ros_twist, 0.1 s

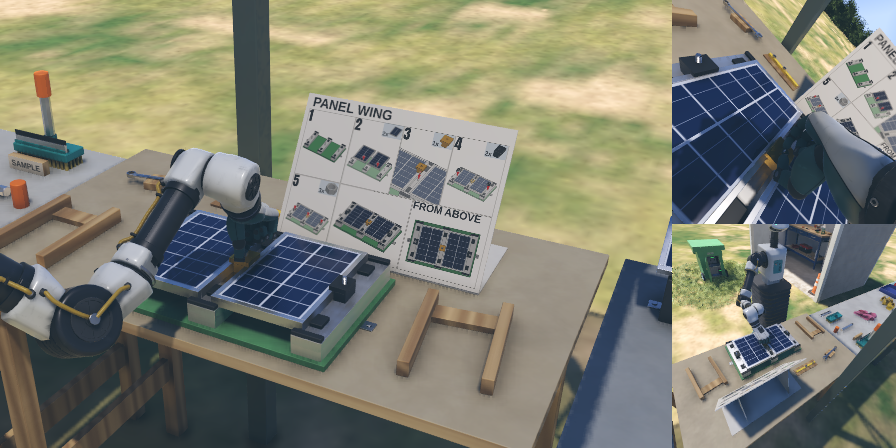R 552 -400 71, -1 0 -100, 96 28 -1, 2, tips 17 34 105, 18 60 108, 7 43 69, -10 40 62, -21 39 56. Base. Camera -528 -1087 811, 80 38 -47, 44 -90 2

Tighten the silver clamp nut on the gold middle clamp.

twist: {linear: {x: -0.006, y: 0.000, z: 0.004}, angular: {x: -0.06, y: -0.04, z: -1.94}}
gripper: {position: 0.000}
thumb: {thumb_x: 0.000, thumb_y: 0.000, thumb_z: 0.000}
index: {index_x: 0.000, index_y: 0.000, index_z: 0.000}
middle: {middle_x: 0.000, middle_y: 0.000, middle_z: -0.012}
ring: {ring_x: 0.000, ring_y: 0.000, ring_z: -0.009}
little: {little_x: 0.000, little_y: 0.000, little_z: 0.000}
cmd_vel: {linear: {x: 0.000, y: 0.000}, angular: {z: 0.00}}
